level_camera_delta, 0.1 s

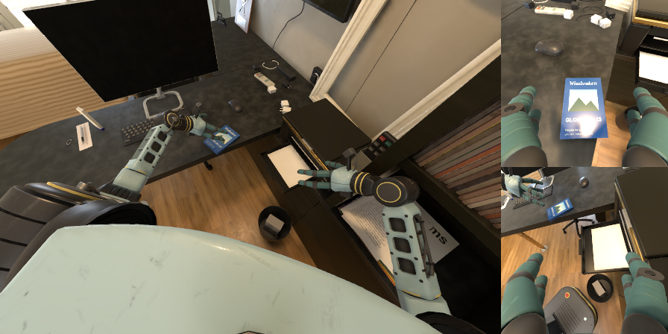R 223 504 267, -48 67 57, 87 27 41, 112, tips 19 -66 131, 19 66 131, -19 66 131, -19 -66 131. L -170 573 540, 54 67 52, 70 -1 -72, 112, tips 19 74 126, 19 -73 127, -19 -73 127, -19 73 127. Camera 694, 0 87 50, 100 0 0

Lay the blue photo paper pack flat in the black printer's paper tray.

R500500500500500500500 L515543517499497502500t500501499i500498499m500498499r500502499
